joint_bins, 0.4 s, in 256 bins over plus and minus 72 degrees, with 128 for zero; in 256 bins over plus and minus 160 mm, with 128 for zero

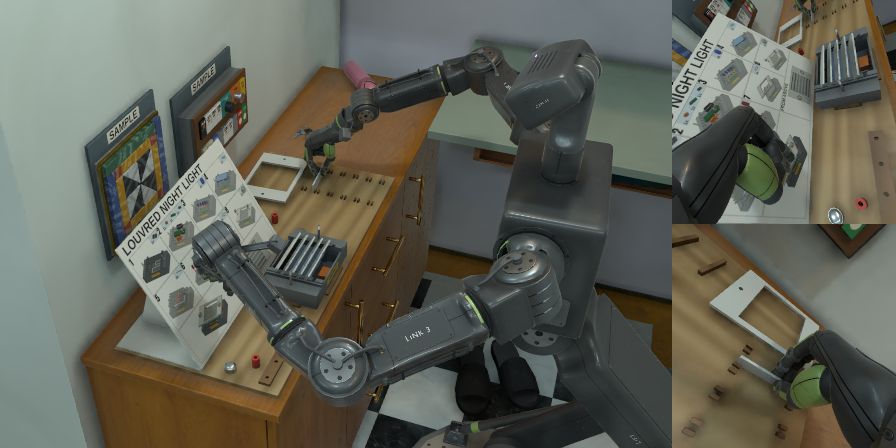R joints 96 61 -119 79 82 -32 26, 582 -421 36, 0 1 -100, 100 1 0, 0, tips 15 40 124, 24 54 125, 6 54 125, -10 40 64, -21 39 57. L joints 69 38 -52 78 87 -78 -31, 573 175 144, 0 0 -100, -46 89 0, 0, tips 21 -44 80, 18 -46 124, 6 -44 74, -10 -40 66, -23 -39 60. Torso joints 354. Base. Camera 60 1225 1181, 22 -76 -61, -96 -29 2

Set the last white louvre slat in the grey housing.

133 130 131 131 130 121 126 0 128 129 127 128 128 128 128 127 128 128 128 125 129 129 126 128 128 128 128 128 128 128 0 128 128 128 128 128 128 128 128 128 128 128 128 128 128 128 128 128 128 128
